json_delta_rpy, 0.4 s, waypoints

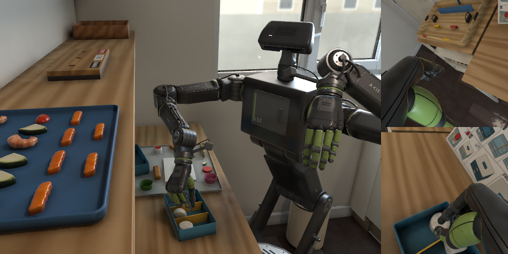R 504 23 93, -17 30 -94, 95 31 -7, 0, tips 15 35 124, 16 53 126, 6 44 74, -10 40 66, -22 39 60. L 376 335 374, -1 1 -100, -90 -43 0, 96, tips 15 12 123, 21 -106 124, 4 -106 125, -13 -107 122, -28 -104 102. Base. Camera 1046 678 740, -59 -71 -40, -77 64 0

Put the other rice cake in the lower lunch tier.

{"right": {"position": {"x": 1.1, "y": -5.9, "z": 0.7}, "rotation": {"roll": -1.9, "pitch": -1.0, "yaw": 3.0}, "grip": 0.21, "thumb": {"thumb_x": 0.0, "thumb_y": -14.8, "thumb_z": 0.1}, "index": {"index_x": -1.6, "index_y": 22.6, "index_z": 0.3}, "middle": {"middle_x": 0.0, "middle_y": 0.0, "middle_z": 0.1}, "ring": {"ring_x": 0.0, "ring_y": 0.0, "ring_z": 0.1}, "little": {"little_x": 0.2, "little_y": 0.0, "little_z": 0.1}}, "left": {"position": {"x": 0.0, "y": 0.2, "z": 0.0}, "rotation": {"roll": 0.1, "pitch": 0.0, "yaw": 0.0}}, "base": {"forward": -0.1, "left": 0.1, "turn_left": 0.0}}
